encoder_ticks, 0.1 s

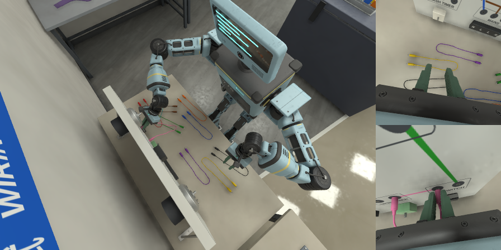R joints 113 38 -106 99 41 -59 81, 648 -185 150, 71 0 -70, 1 -100 0, 12. L joints 97 71 -59 139 76 -96 69, 408 300 255, 43 3 -90, 8 -100 0, 30. Torso joints 443. Base. Camera 648 298 1133, -21 -31 -93, -81 59 -1
3339,2475,841,3175,2520,1375,2966,12,3156,2854,1380,3634,2910,952,2829,30,443,0,0,2048

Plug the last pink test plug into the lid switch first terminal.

3335,2463,844,3144,2522,1391,2954,0,3155,2851,1379,3629,2908,953,2826,30,443,0,0,2048
